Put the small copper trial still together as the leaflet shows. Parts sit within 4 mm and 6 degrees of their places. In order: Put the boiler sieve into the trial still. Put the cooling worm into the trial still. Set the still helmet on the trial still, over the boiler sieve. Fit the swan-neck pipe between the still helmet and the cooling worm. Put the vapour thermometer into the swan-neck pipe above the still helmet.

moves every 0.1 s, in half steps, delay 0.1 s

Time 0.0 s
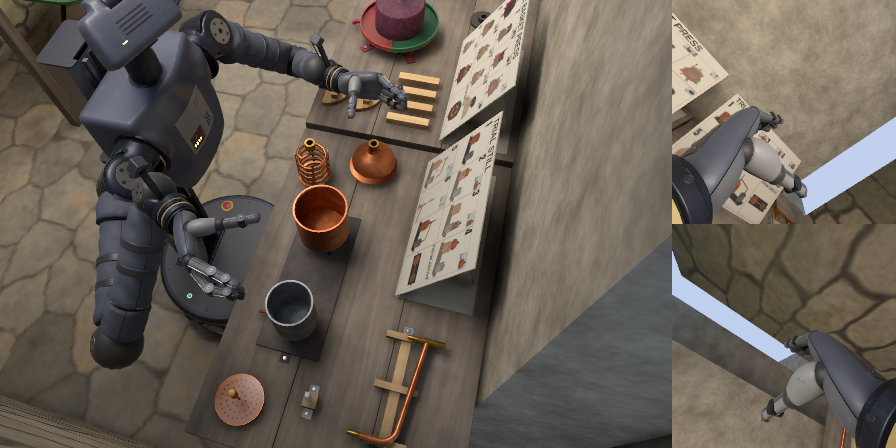C561 R453671335599491485485496401096t515488623i521606624m504606625r487607622l472604602e381732317 L507716444522490403403512477096t515512623i521394624m504394625r487393622l472396602e451775542

hold
R500496500 L500496500
R500486500e500486500 L500486500e500486500
R500474500e497472500 L500474500e498472501
R498462501e498462501 L498462501e498462501
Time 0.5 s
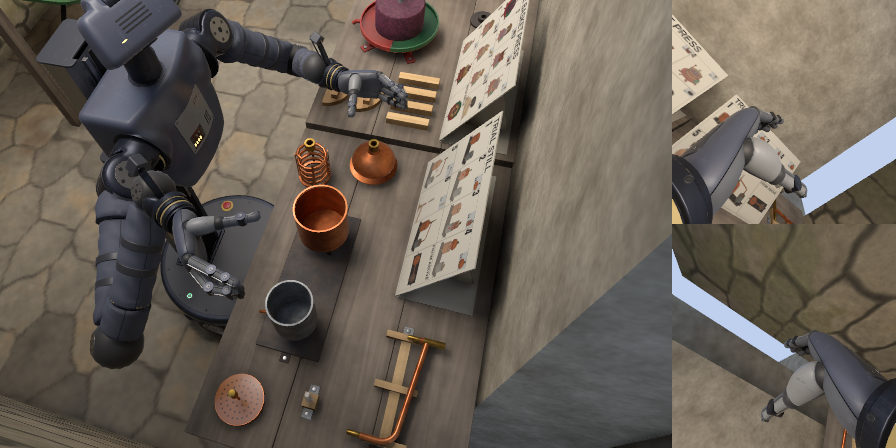C561 R453669334599491485485496401096t515488623i521606624m504606625r487607622l472604602e381730317 L507714444522490403403512477096t515512623i521394624m504394625r487393622l472396602e451774542

R498452501e507456500 L498452501e504456499
R500448500e510452500 L500448500e508454497
R500454500e504456499 L502454499e504456499
R500458500e500460500 L500458500e500458500
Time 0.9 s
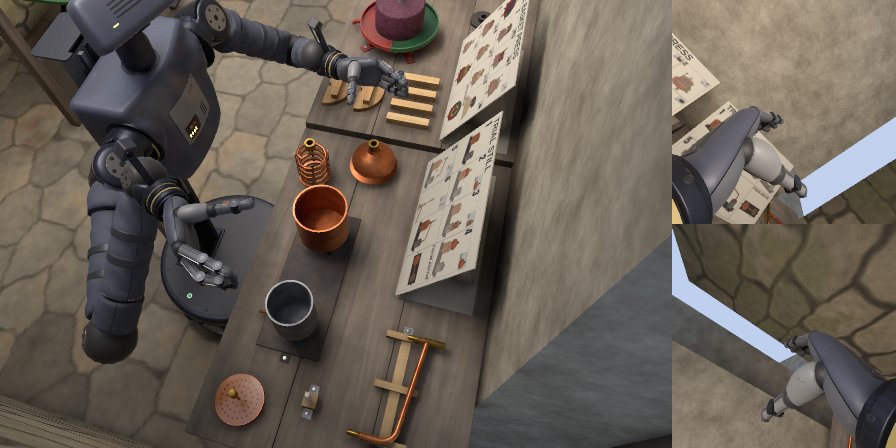C561 R453659335598491485485496401096t515488623i521606624m504606625r487607622l472604602e382721317 L507704444522490403403512477096t515512623i521394624m504394625r487393622l472396602e452765542

R500458500e500458500 L498458501e498458501
R500458500e500458500 L498458501e497460500
R501456502e500456500 L500456500e500458500
R501456502e500456500 L500458500e500456500
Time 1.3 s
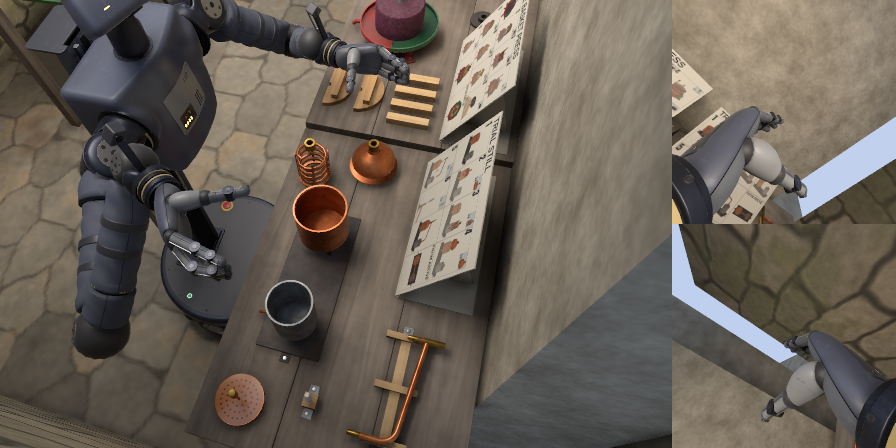C561 R453648335599491485485496401096t515488623i521606624m504606625r487607622l472604602e382710317 L507693444522490403403512477096t515512623i521394624m504394625r487393622l472396602e452753542

R500460500e498458501 L500460500e498458501
R498460501e497460500 L500460500e498460501
R498456501e500458500 L500456500e500458500
R500456500e500456500 L500456500e500458500
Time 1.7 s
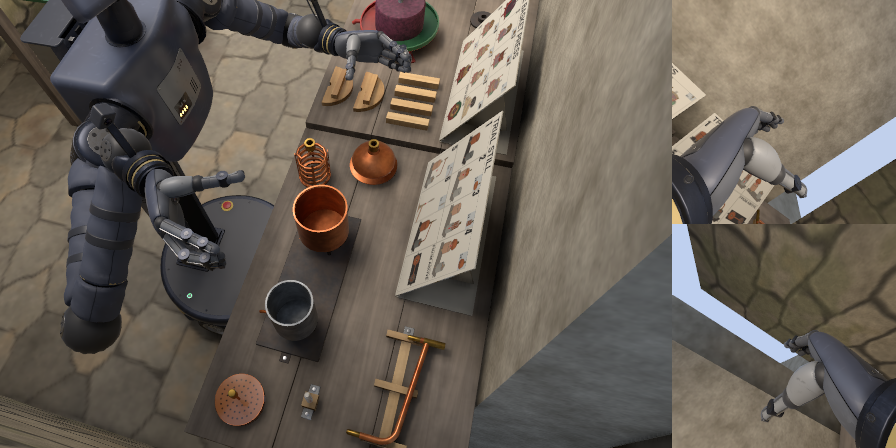C561 R453640335598491485485496401096t515488623i521606624m504606625r487607622l472604602e382703317 L507685444522490403403512477096t515512623i521394624m504394625r487393622l472396602e452746542

R500460500e497460500 L500460500e497460500
R500470500e490464500 L500470500e491464502
R500482500e490476500 L500482500e492476503
hold
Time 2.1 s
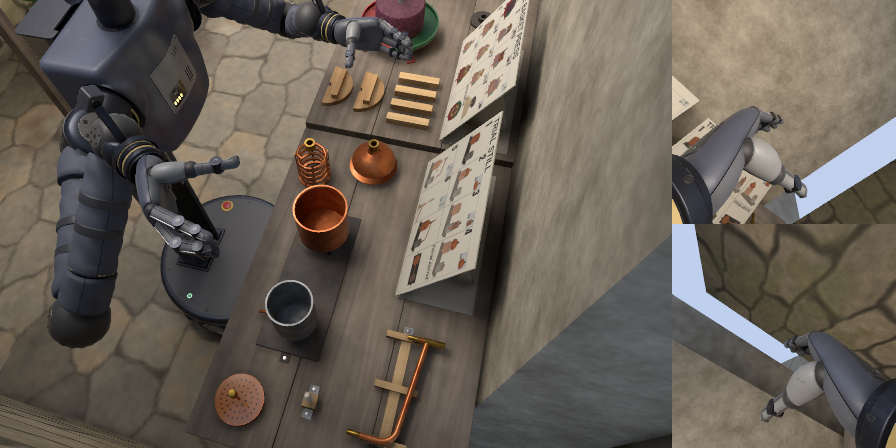C561 R453633335599491485485496401096t515488623i521606624m504606625r487607622l472604602e381693317 L507678444522490403403512477096t515512623i521394624m504394625r487393622l472396602e451737542

hold
R500498500
hold
hold
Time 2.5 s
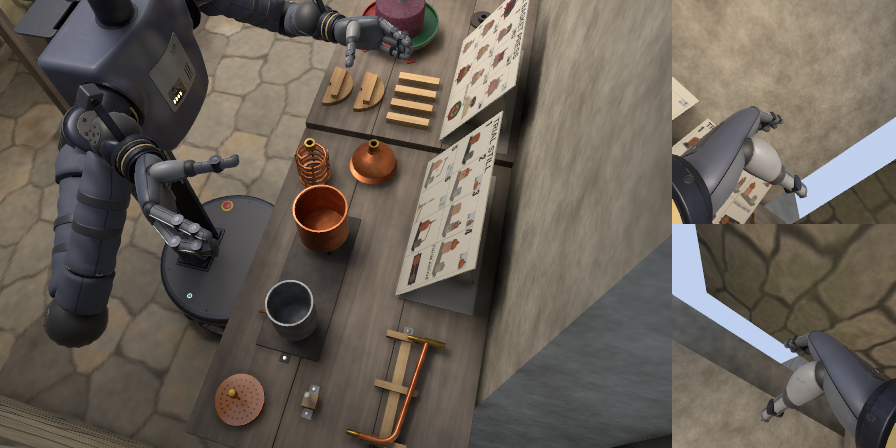C561 R453633335599491485485496401096t515488623i521606624m504606625r487607622l472604602e381693317 L507678443522490403403512477096t515512623i521394624m504394625r487393622l472396602e451737542

L498498501 B503500498
B514500490
B529499479
R511504494 B540499471
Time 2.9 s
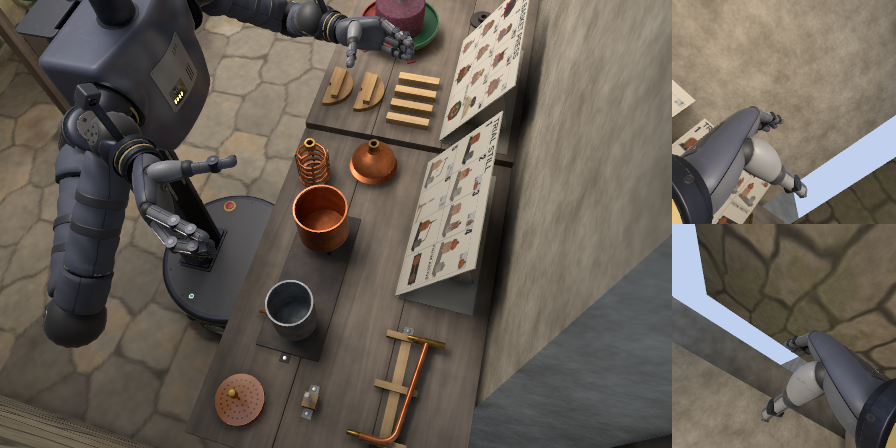C561 R453632332598490482482496402096t515488623i521606624m504606625r487607622l472604602e382693315 L510677439519490402403512480096t515512623i521394624m504394625r487393622l472396602e459737539

L514506492 B540499473
B529500481
R493496504 B513500491
L481490511
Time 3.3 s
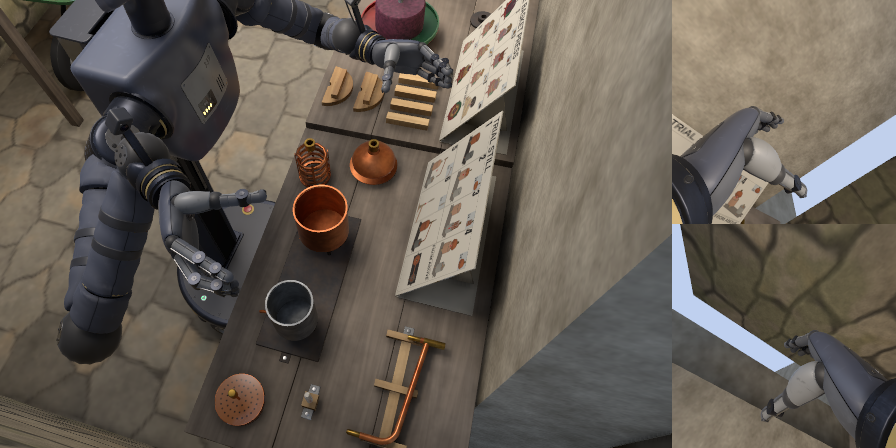C561 R462634321597492477476496403096t515488623i521606624m504606625r487607622l472604602e386693311 L525679425513490401402511486096t515512623i521394624m504394625r487393622l472396602e474737530

hold
hold
hold
hold
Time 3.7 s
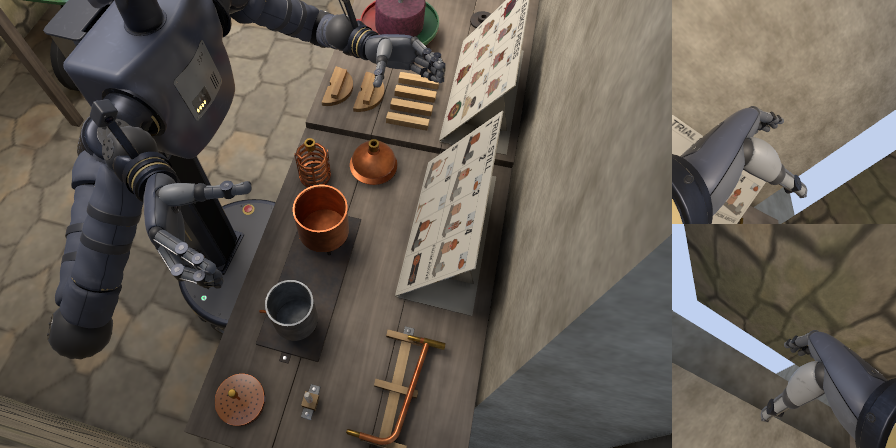C561 R458632323597491477476496403096t515488623i521606624m504606625r487607622l472604602e386693311 L522677427513490401402512486096t515512623i521394624m504394625r487393622l472396602e475737530

hold
L494496502
hold
hold
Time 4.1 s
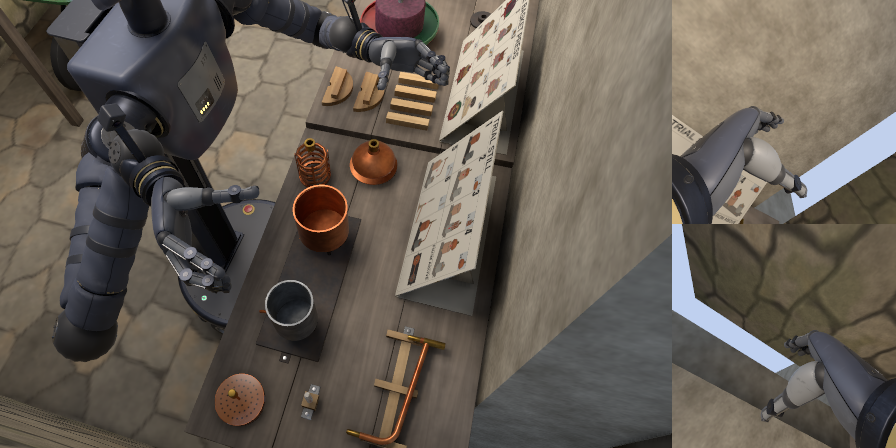C561 R459632323597491477476496403096t515488623i521606624m504606625r487607622l472604602e386693311 L522677427513490401402512486096t515512623i521394624m504394625r487393622l472396602e475737530

hold
Lr500503501
Li501500500m501500500r500525500l501510505
Li502500500m502500500r501555484l504540505
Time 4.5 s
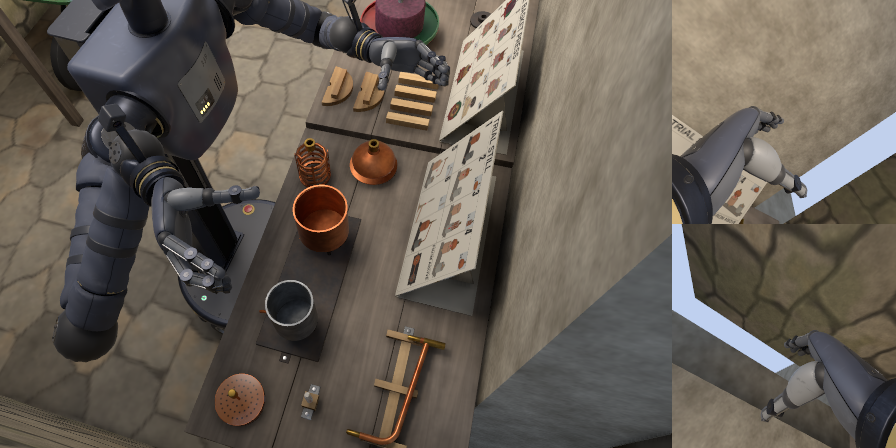C561 R459633323597491477476496403096t515488623i521606624m504606625r487607622l472604602e386693311 L523678426513490401402512486096t515512623i521394624m504394625r487402623l472398604e475737530

Li502500500r502558458l507562483
Lr502536448l506550456
Lr501511464l503522457
Ll500501478
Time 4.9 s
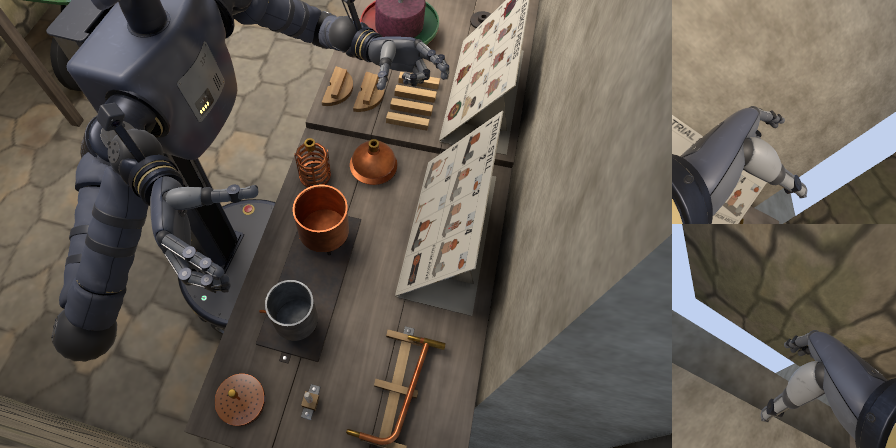C561 R459633323597491477476496403096t515488623i521606624m504606625r487607622l472604602e386693311 L523677427513490401402512486096t515512623i523394624m506394625r489460575l479462575e475737530

Lr500499496l500499494
Lr501500498l501500498
Rr500498500 Ll501500498
Ri501500500m501500500r500475500l501490505
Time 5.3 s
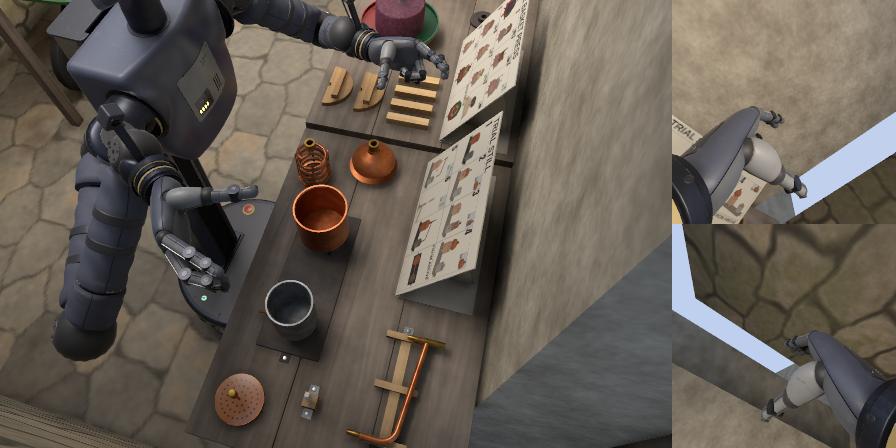C561 R459632323597491477476496403096t515488623i521606624m504606625r487606622l472604602e386693311 L523677427513490401402512486096t515512623i523394624m506394625r490460566l479462562e475737530

Ri502500500m502500500r501445484l504460505 Ll500500498
Ri502500500r502442458l507438483
Rr502464448l506450456 Ll500500499
Rr501489464l503478457
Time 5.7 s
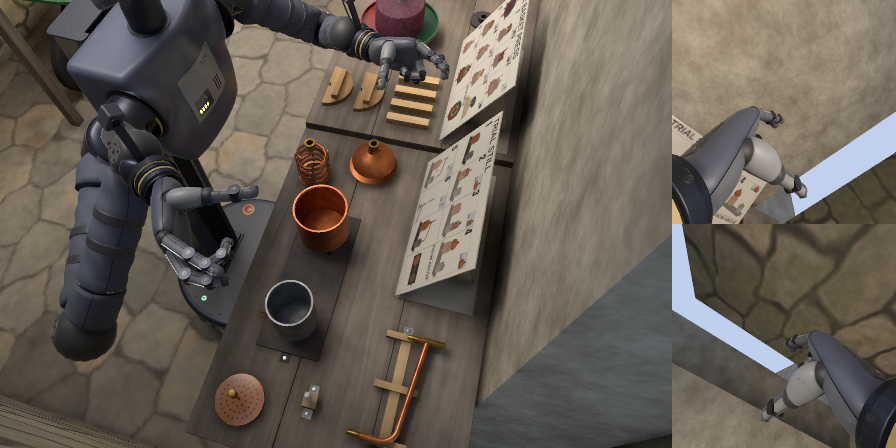C561 R459632323597491477476496403096t515488623i523605624m506606625r489541581l478540585e386693311 L523677427513490401402512486096t515512623i523394624m506394625r491460566l479461560e475737530

Rl500499478
Rr500501496l500501494
R500502500499498501500t500505501i500492501m500495500l500501496 L497502503503502500500t500495501i500508501m500505500
R496506498491494511500t500512501i500485501m500488500 L487508509510508499500t500488501i500515501m500512500
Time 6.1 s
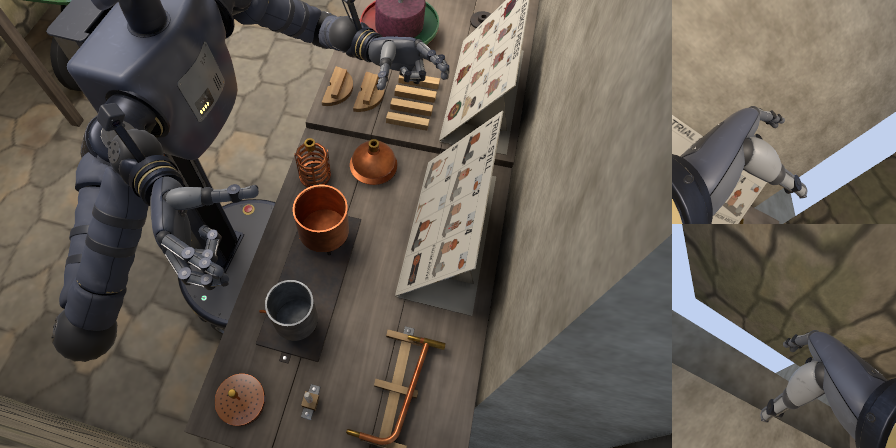C561 R459633323597491477477496403096t515488623i523605624m506606625r490540567l478539563e386693311 L523677427513490401402512486096t515512623i523395624m506394625r491460566l479461560e475737530

R492510499484490522500t500512501i501486500m500488500 L478516514517514498500t500488501i501514500m500512500
R489512502480486526500t500513500i501489500m500488500 L472520517524520500500t500487500i501511500m500512500
R490514501480484526500t500512500i500488500m500488500 L472522517528522502500t500488500i500512500m500512500
R492520497481482527500t500513500i500487500m500488500 L478526514531522502500t500487500i500513500m500512500
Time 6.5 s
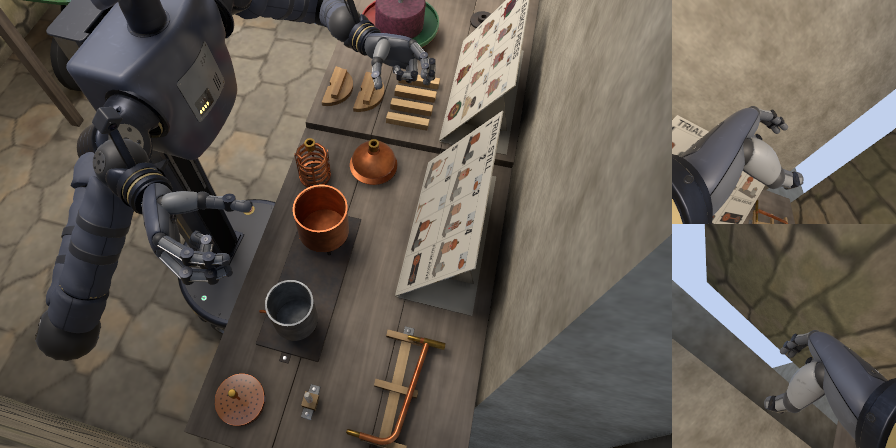C561 R457635323599504485486481403070t515504624i524587625m506591625r490541566l478539560e378695312 L517682429502504400401513499070t515496624i524413625m506410625r491460566l479461560e476728541

R491524492481482530500t500512500i500488500m501488500 L478530511531524502500t500488500i500510500m501512500
R488528492480484529500t500511500m501488500 L475532511530524500500t500491500m501505500
R485530495480484529500t500510500i500495500m500489500 L472534511530524500500t500497500m500505500
R483536493481482527500t500502500i500496500m500495500 L470538511530524500500t500498500m500503500
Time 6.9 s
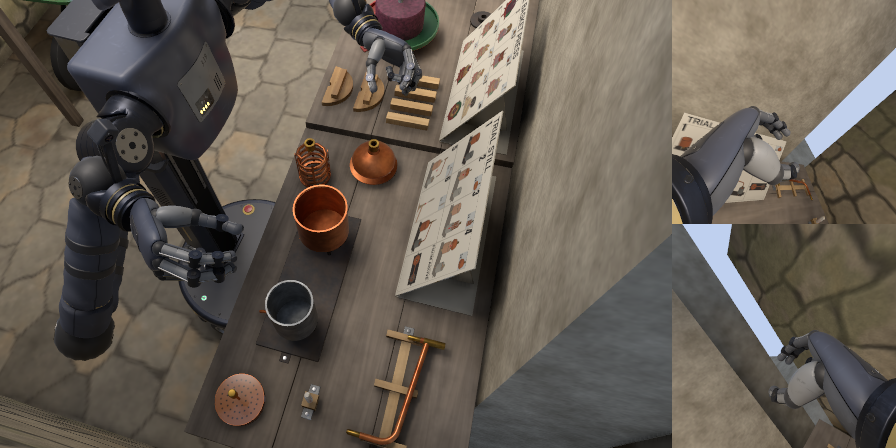C561 R455642322597526497507465406038t515520624i524573625m507573625r490541566l478539560e378708315 L511690432483528406403510521044t515482624i524425625m507422625r491460566l479461560e477706557

R484544490481482527500t500503500m500497500 L470542511530524498500t500492499i499505499m500506499r499499499l500499499
R484552488480484529500t500503499i500498499m500497499 L468548509530526498500t499500500i500501500m500501500r499500500
R482556489480484529500t501515497i499493499m500492498r500500497l501500498 L467554511527528497500t500501500i500499500
R479560489480482529500t500504500i500498500m500498500r500500499l501500499 L462558512526528496500r500500501
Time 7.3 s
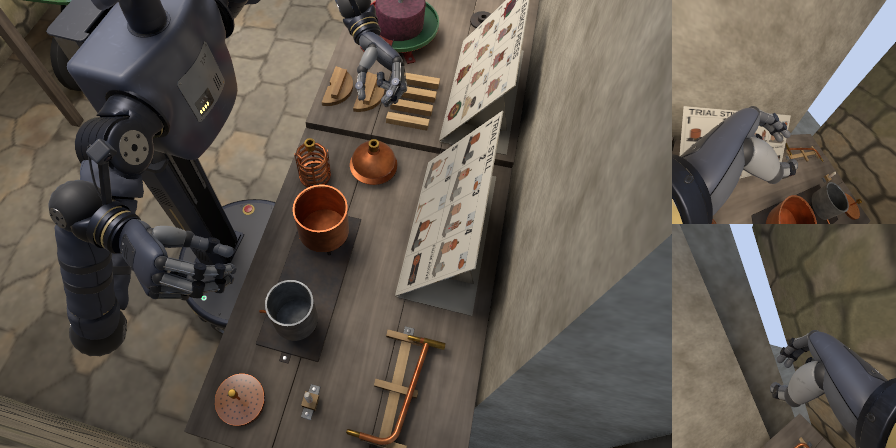C561 R451654320589545504526456414026t515526623i524568625m506567624r490541566l478539560e378719320 L503701435467548418408505540039t515480624i524427625m506425625r490460566l479460559e476697560

R478566487480482529500t501510498i499495499m500496499r500500498l501500498 L460562512524528494500
R478572484480484529500t499493501i500504500m500504501r500500501l500500501 L458564513524530494500
R478578484478484530500i500504501 L458568516523532493500
R478582484477484528500 L455572518519532491500
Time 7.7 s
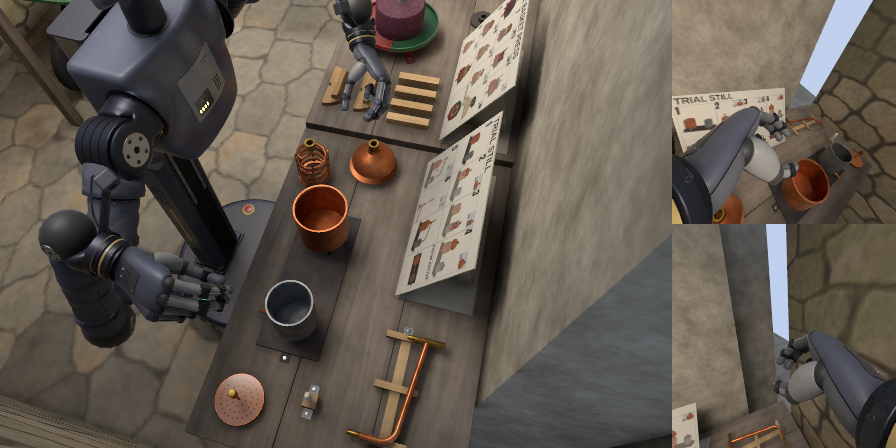C561 R446667318579561507544452424024t515529623i523567625m506567625r490541565l479539559e377727325 L495713438455560434418500557041t515481624i524426625m506425625r490460566l479460559e476697561

R477586483478484527500 L452576521516532491500
R477590483478484527500 L450576522515534490500
R477594483476484527500 L449574524513534488500
R477598483476484527500 L449574527511536488500
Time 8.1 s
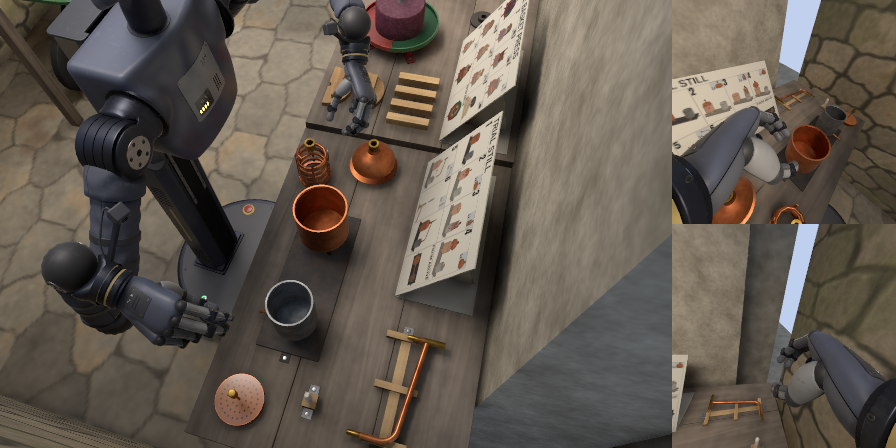C561 R441687314565576504562451439031t515524624i523570626m507569625r490541566l478539560e373737335 L485730443446571454434498575041t515481624i524426625m506425625r490460566l479460559e474699561

R476600481476486527500 L449574529509536489500
R477600483474486525500 L448572532506536489500
R478600484474484525500 L450568534505536488500e491504505
R478602484474484525500 L454562535502532487500
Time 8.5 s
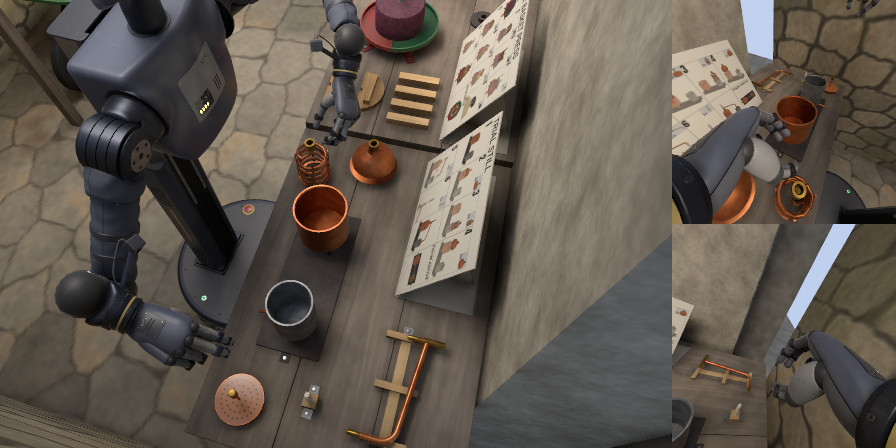C561 R435712309547588494578455457031t515524624i523570626m507569625r490541566l478539560e364748351 L472748452443578475458498591041t515481624i524426625m506425625r490460566l479460559e471702563

R480602486474486525500 L461554532501528489500
R481602485474486525500 L472542525499522493500
R482600486473484524500 L483528517499514496500
R484598488473484524500 L491514508501508499500
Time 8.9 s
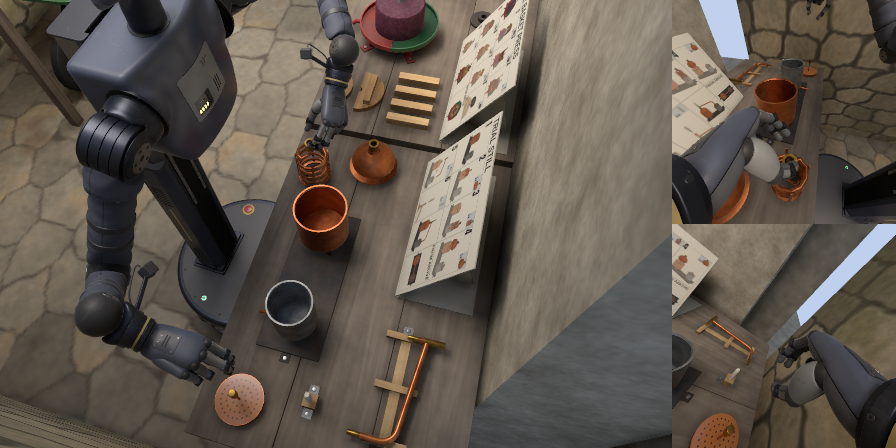C561 R430731306534593483589463472031t515524624i523570626m507569625r490541566l478539560e358750360 L466756457444581484473500596041t515481624i524426625m506425625r490460566l479460559e469703564

R486596491473486524500
R488592492473486524500e480506544 L500500500500500500500
R489588494473484524500e483504539
R492584494474484525500e484500530
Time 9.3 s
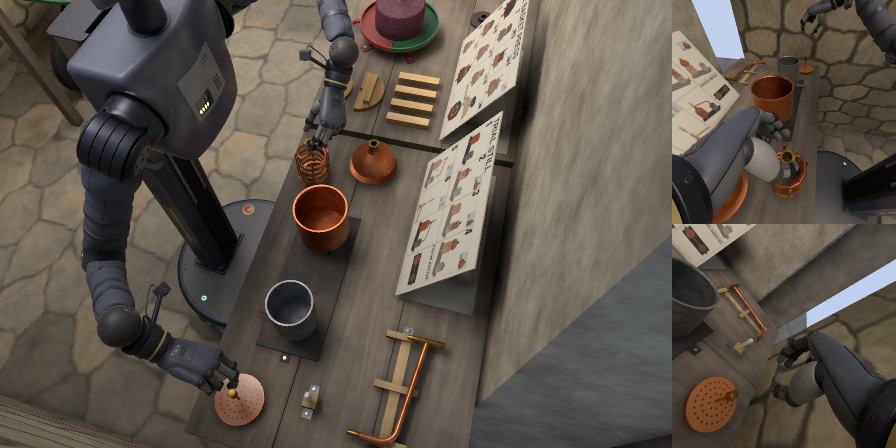C561 R427754303518592466597477491031t515524624i523570626m506569625r490541566l478539560e351752373 L465758458444581485475500597041t515481624i524426625m506425625r490460566l479460559e469703564

R495580497476486524500
R496572498477486523500
R499560499479486521500
R500544500483490517500
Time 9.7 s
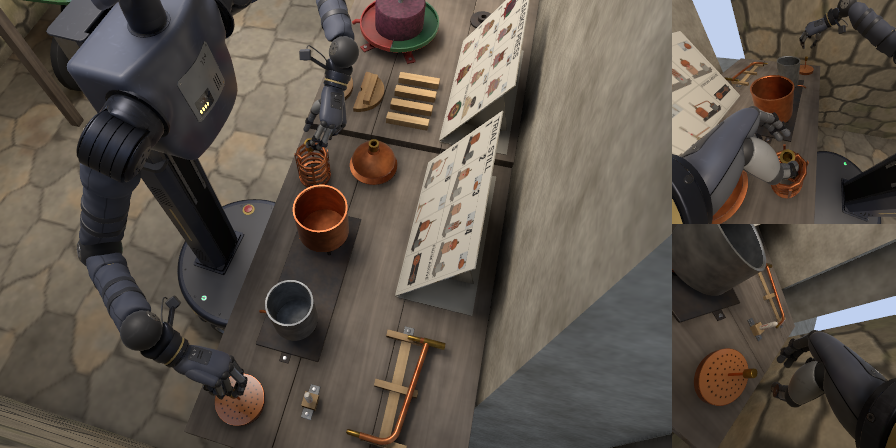C561 R425768302508588453600492503031t515524624i523570626m506569625r490541566l478539560e349752377 L465758458444581485474500597041t515481624i524426625m506425625r490460566l479460559e469703564

R501528501489494512500
hold
R500504500499498501500
hold
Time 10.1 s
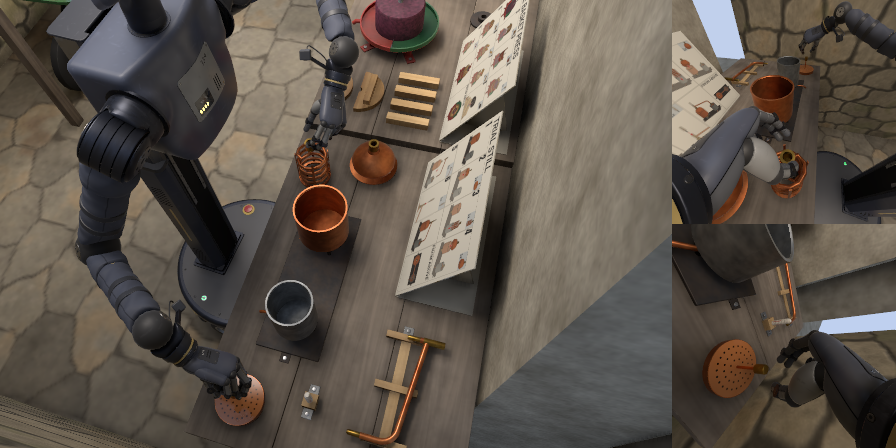C561 R425773302504585447600500507031t515524624i523570626m506569625r490541566l478539560e348751378 L465758458444581485474500597041t515481624i524426625m506425625r490460566l479460559e469703564

hold
R500512506500502500500
R501526510
R501534507
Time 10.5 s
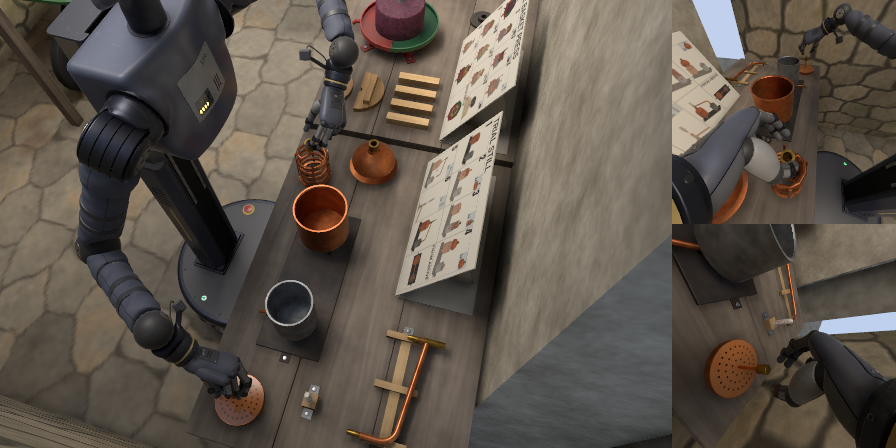C561 R425775302504585447600500507031t515524624i523570626m506569625r490541566l478539560e348751378 L465758458444581485474500597041t515481624i524426625m506425625r490460566l479460559e469703564

R501534504e507506517
R500530503
R500522500
R499512499
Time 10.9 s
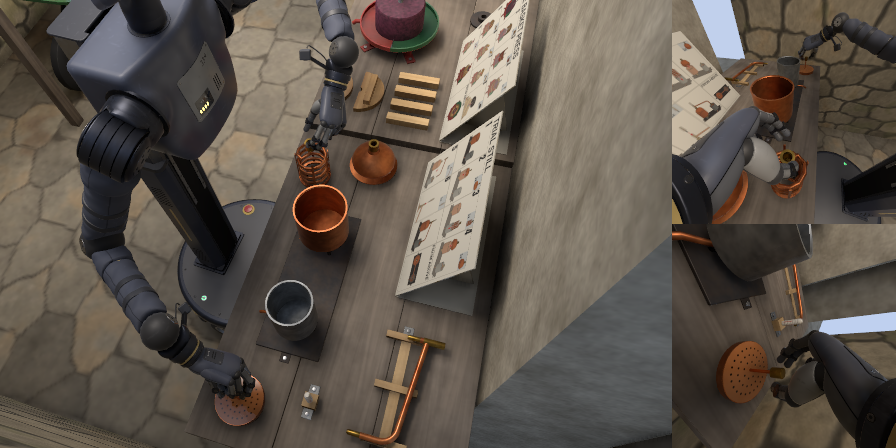C561 R425781303504585447600500507031t515524624i523570626m506569625r490541566l478539560e349752382 L465758458444581485474500597041t515481624i524426625m506425625r490460566l479460559e469703564

hold
hold
Rt500504501i500495500m500496500
Ri500494500m500495500
Rt500505500i500494500m500495500
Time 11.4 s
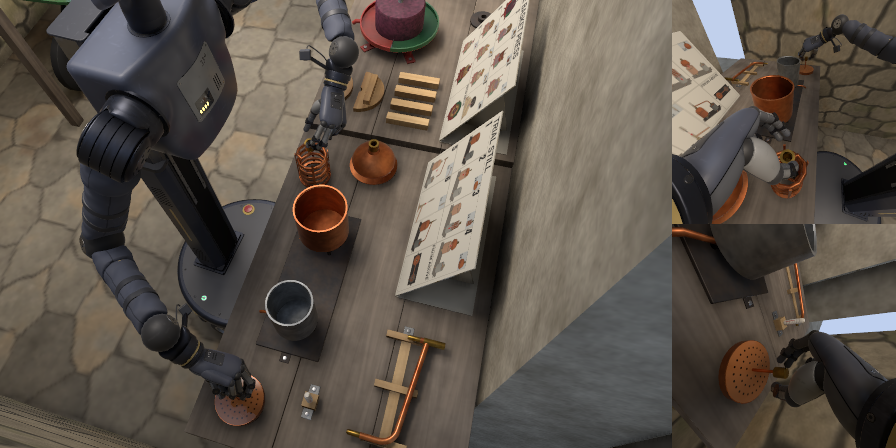C561 R425783303504585447600500507030t515524624i523568626m506569625r490541566l478539560e349752383 L465758458444581485474500597041t515481624i524426625m506425625r490460566l479460559e469703564

Rt500506500i500494500m500495500
Rt500506500i500494500m500495500
Rt500505500i500494500m500495500
Rt500506500i500499499m500495500
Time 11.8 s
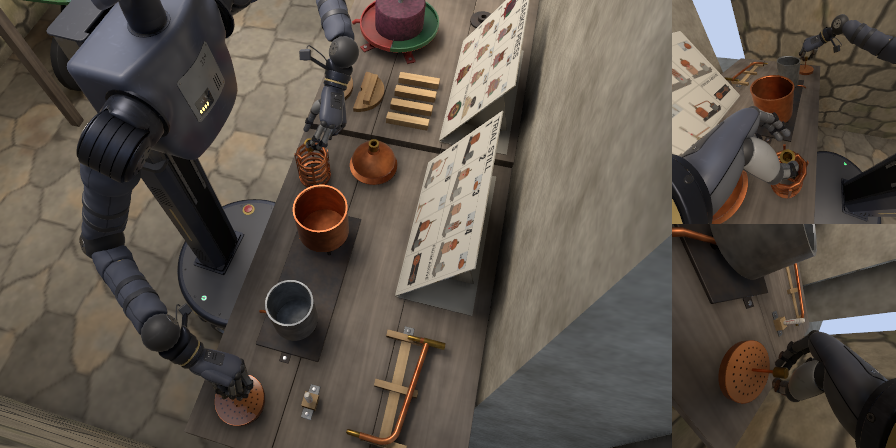C561 R425782303504585447600500507015t515531625i524561626m506561625r490541566l478539560e349752383 L465758458444581485474500597041t515481624i524426625m506425625r490460566l479460559e469703564

R500500500t500501499m500495500
Rt501506498i499494498m500498499
Rt501513496i499490498m499496497r500500498l501500498
Rt501516495i499490498m499495497r500500497
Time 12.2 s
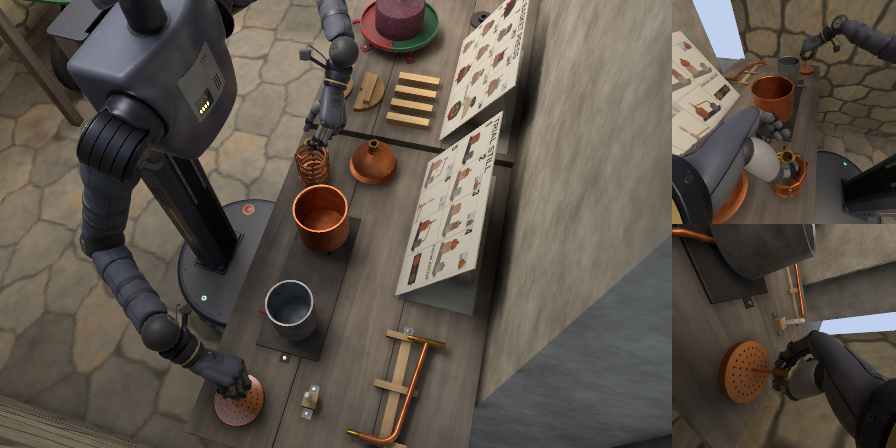C561 R425782303504585447600500507012t515532625i524559626m507558626r490541566l478539560e349753383 L465758458444581485474500597041t515481624i524426625m506425625r490460566l479460559e469703564

Rl501500497 L500500500
Rt502516495r500500497
Ri498491497r500500497l501500498
Rm500495498l500500498
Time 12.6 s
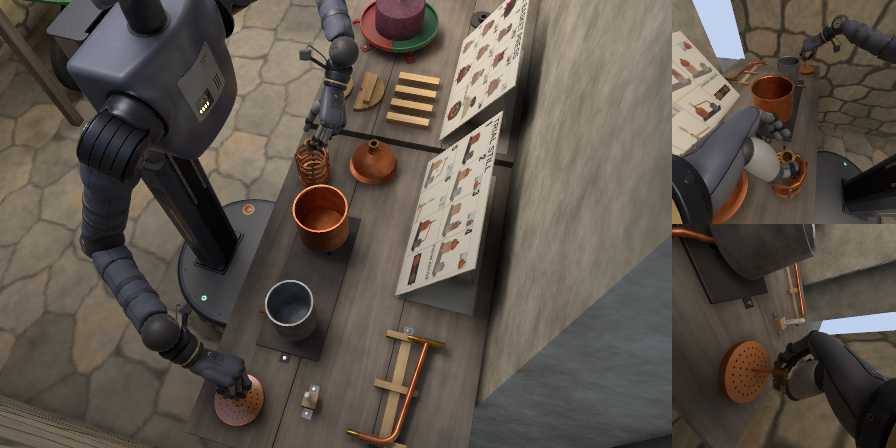C561 R425782303504585447600500507011t515533625i525559626m506558625r490540562l479539556e349753383 L465758458444581485474500597041t515481624i524426625m506425625r490460566l479460559e469703564

Rt502517495i498490497r500501497l500500498
Rm500495497l500500498
R500498500t502518494r500501497l500501498
R500482500t502519494i497489496m500494497l500501498
R500462500500498500500t502520493m500493497r500501498
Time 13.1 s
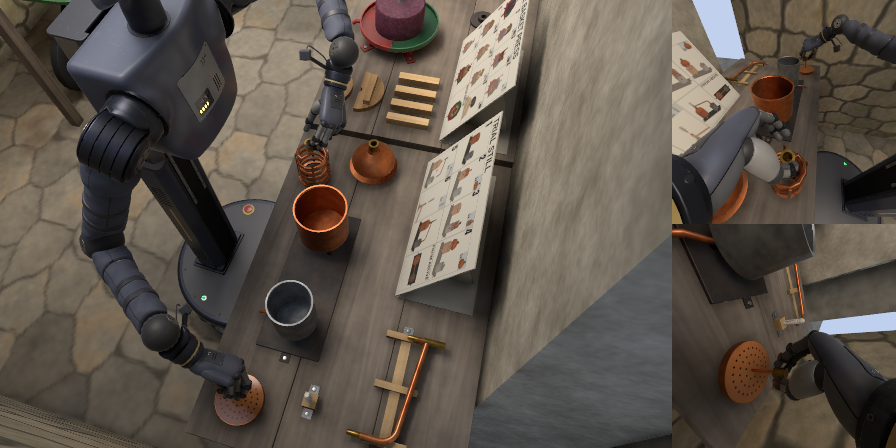C561 R425782303504585448600500507010t515533625i525559626m506558625r490541558l478540553e349752383 L465758458444581485474500597041t515481624i524426625m506425625r490460566l479460559e469703564

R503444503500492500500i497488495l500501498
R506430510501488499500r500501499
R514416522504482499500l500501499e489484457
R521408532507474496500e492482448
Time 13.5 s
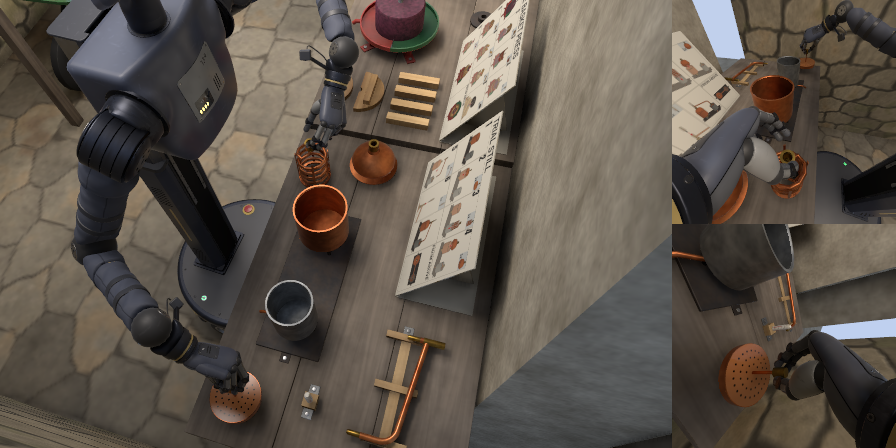C561 R426770305507585449599499513010t515534624i524559626m506558625r490542556l478541551e346750377 L465758458444581485475500597041t515481624i524426625m506425625r490460566l479460559e469703564

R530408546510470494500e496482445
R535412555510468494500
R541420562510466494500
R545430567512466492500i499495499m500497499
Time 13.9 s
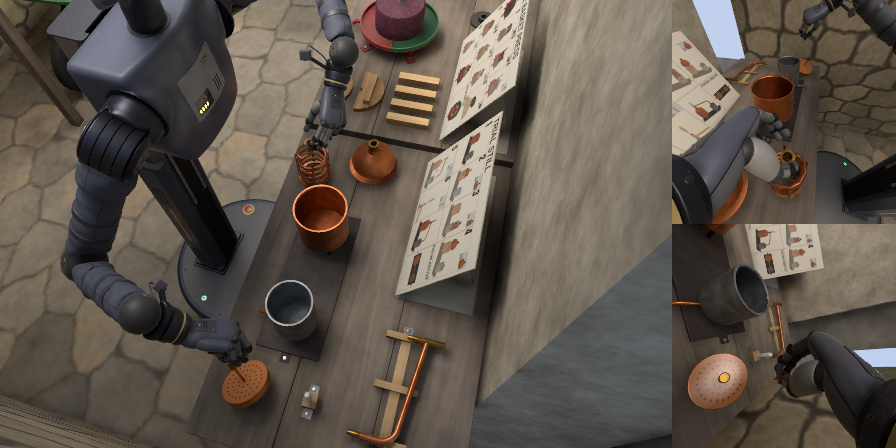C561 R435748317523588459592493537000t515545621i523552624m506553623r490543556l478542551e346745363 L465758458444581485474500597041t515481624i524426625m506425625r490460566l479460559e469703564

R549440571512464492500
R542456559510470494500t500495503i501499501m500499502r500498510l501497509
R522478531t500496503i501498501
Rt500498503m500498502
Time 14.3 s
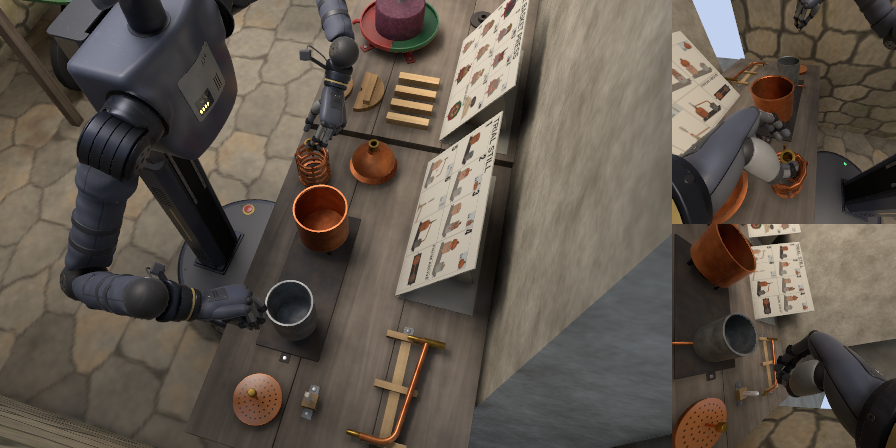C561 R443739329534589470583487554000t515542623i524552625m506553624r490541562l479539556e350743355 L465758458444581485474500597041t515481624i524426625m506425625r490460566l479460559e469703564

Rt500502501
R500500500t501505498i499497499m500498499l500501500
R498510491499502501500t500501499i499500500m500501499
R494524476496504501500t500492500i500509501m500509500
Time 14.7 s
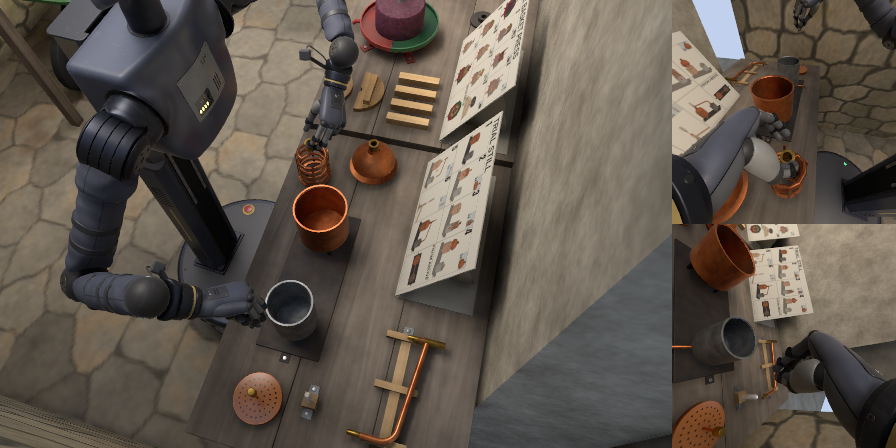C561 R443739329534589470583486554000t515542624i524551626m506551625r490541566l478539559e350743354 L465758458444581485474500597041t515481624i524426625m506425625r490460566l479460559e469703564

R490540461494506500500t500484500i501514501m500514500
R486550451492508499500t500484500i500516500m500516500
R484560445490512501500i500511499
R482568444489514502500i499506499
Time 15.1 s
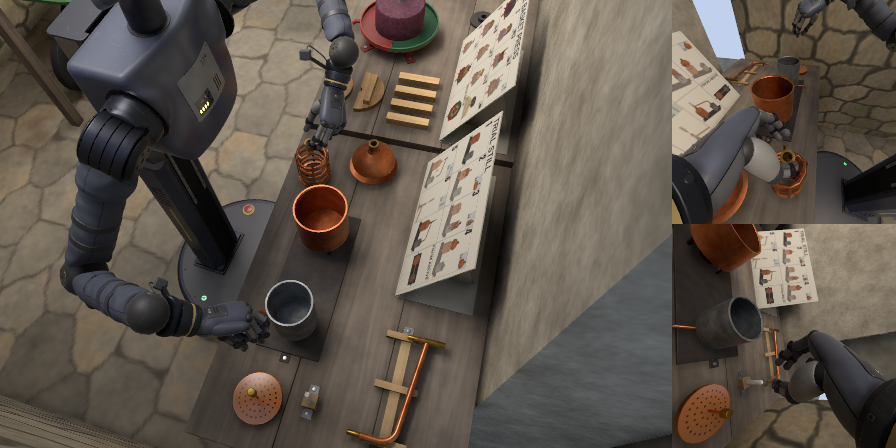C561 R440750319531587463587490549028t515526624i524567626m506569625r490541566l478539559e348745360 L465758458444581485474500597041t515481624i524426625m506425625r490460566l479460559e469703564

R484570445488516505500
R483568448488520505500
R486562454488520505500e507516532
R489554464488518505500e511518530
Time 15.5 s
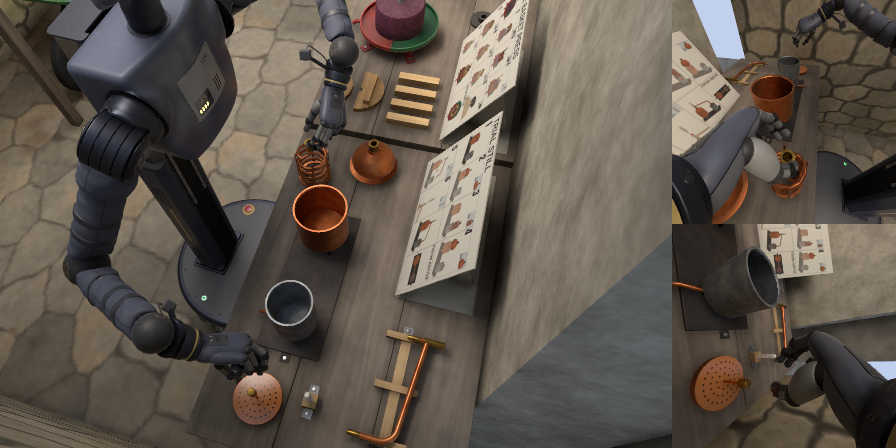C561 R437764307523585452593496538031t515524624i523570625m506570625r490541566l478539559e348748366 L465758458444581485474500597041t515481624i524426625m506425625r490460566l479460559e469703564

R496542477490514504500
R499532490494510502500
R500518497496506501500
R500508500
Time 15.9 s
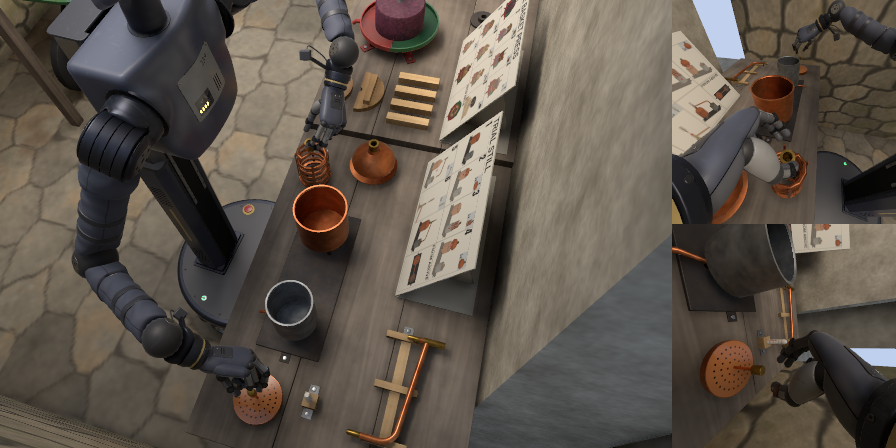C561 R436772304517583447595500530031t515524624i523570625m506570625r490541566l478539559e349750370 L465758458444581485474500597041t515481624i524426625m506425625r490460566l479460559e469703564

hold
hold
R499514501
R499528501503500500500
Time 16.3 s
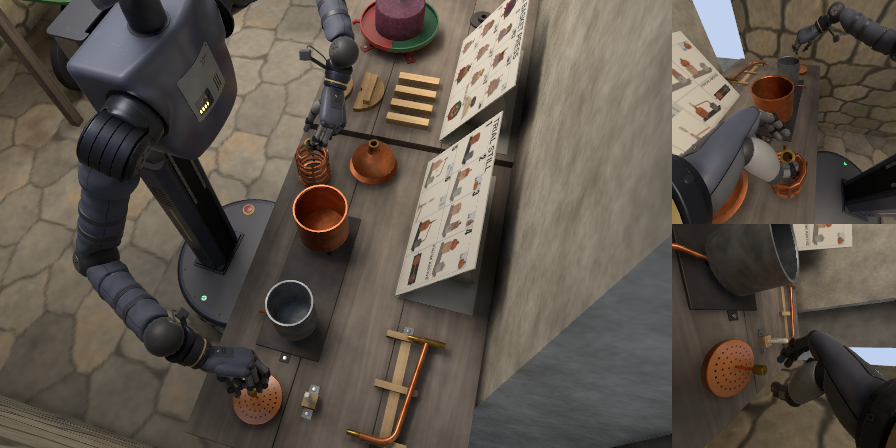C561 R436773304517582446595500530031t515524624i523570625m506570625r490541566l478539559e349750371 L465758458444581485474500597041t515481624i524426625m506425625r490460566l479460559e469703564

R499538501
R500538500
R500534500
R500524500
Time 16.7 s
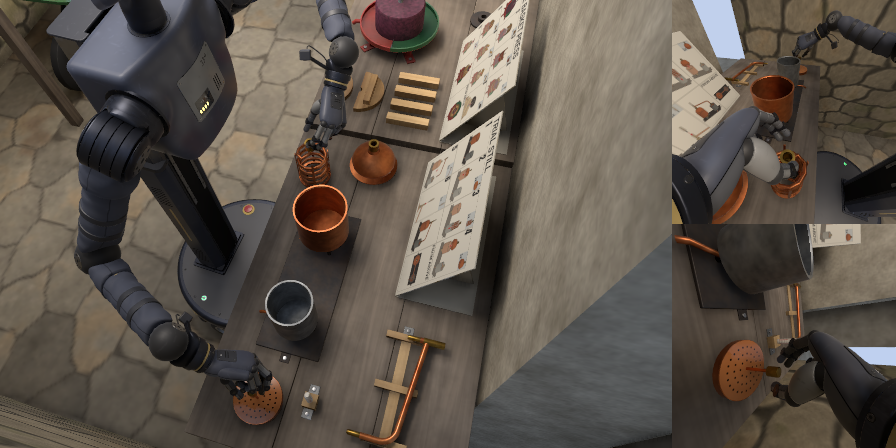C561 R436781304517583447595500530031t515524624i523570625m506570625r490541566l478539559e349751373 L465758458444581485474500597041t515481624i524426625m506425625r490460566l479460559e469703564

R499512501
hold
R500500500
Rt500504500i500496500m500496500
hold
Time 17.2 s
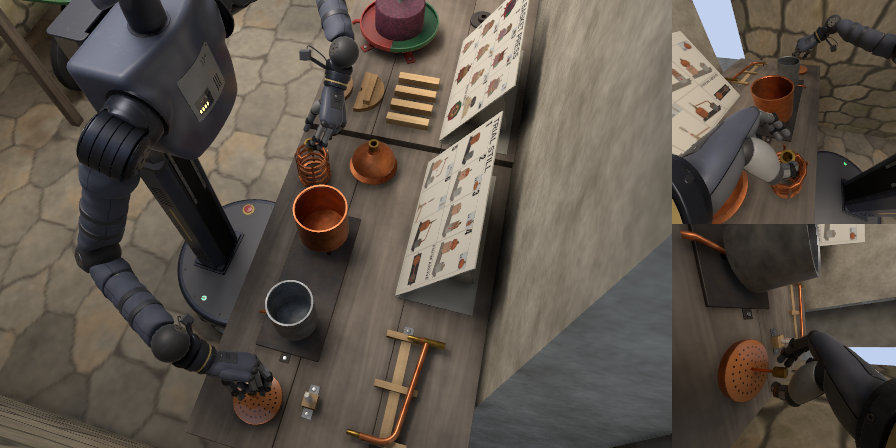C561 R436782304517583447595500530031t515524624i523570625m506570625r490541566l478539559e349751373 L465758458444581485474500597041t515481624i524426625m506425625r490460566l479460559e469703564

Rt500504500i500495500m500495500
Rt500504500i500495500m500495500
Ri500495500m500495500
Rt500503500i500495500m500495500
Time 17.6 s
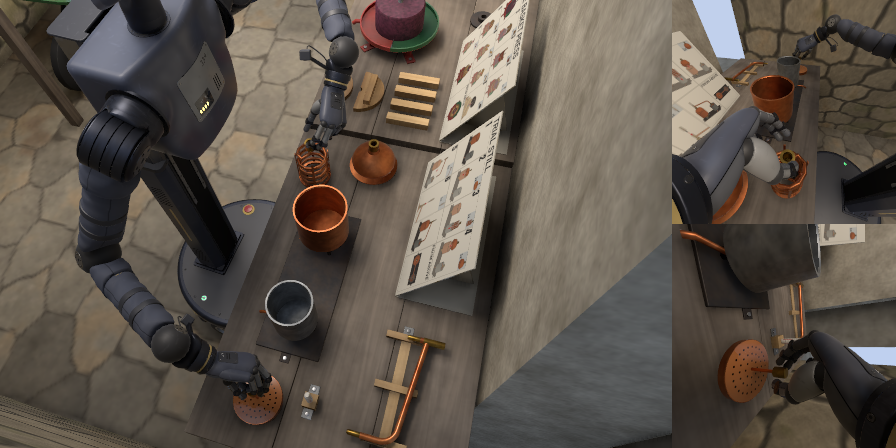C561 R436782304517583447595500530019t515529624i523563625m506563625r490541566l478539559e349751373 L465758458444581485474500597041t515481624i524426625m506425625r490460566l479460559e469703564

Rt500503500i500495500m500495500
Rt500503500i500500499m500495500
Rt500499500i500501500m500495500
Rt500507498i499495498m500497498r500500499
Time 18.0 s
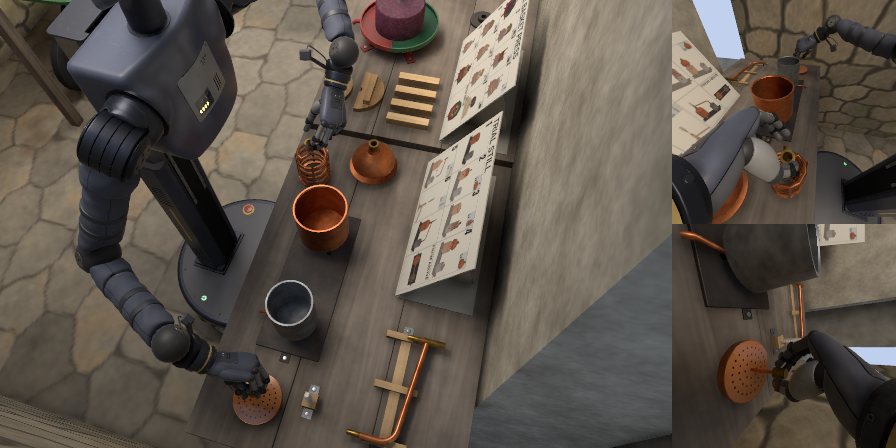C561 R436782304517583447595500530014t515531624i524561625m507559626r490541566l478539559e349751373 L465758458444581485474500597041t515481624i524426625m506425625r490460566l479460559e469703564

Rt501515495i499491497m499494496r500500497l501500497
Rt501512496i499493498m499496497
Rt501513496i499493498m500495497r500500497
Rt501514496i499492498r500500497l500500498
Rl500500498
